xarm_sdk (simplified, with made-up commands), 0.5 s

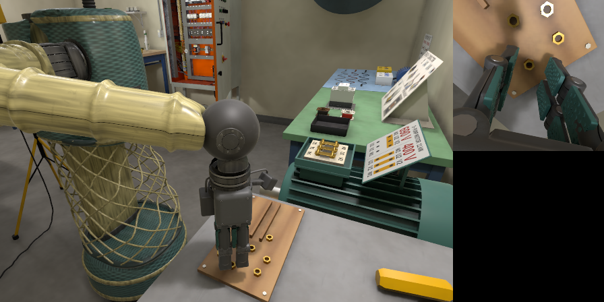R 823 -433 52, 0 -1 -100, 58 -81 1, 34. Base. Camera 978 -737 420, -41 79 -44, 89 45 -3
arm.set_servo_cartesian([823.4, -433.4, 52.3, 179.7, 0.3, 35.6])
arm.set_gripper_position(261)
base.move(0.0, 0.0, 0.0)

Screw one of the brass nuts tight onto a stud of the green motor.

arm.set_servo_cartesian([824.3, -434.0, 46.0, 179.8, 0.2, 35.1])
arm.set_gripper_position(139)
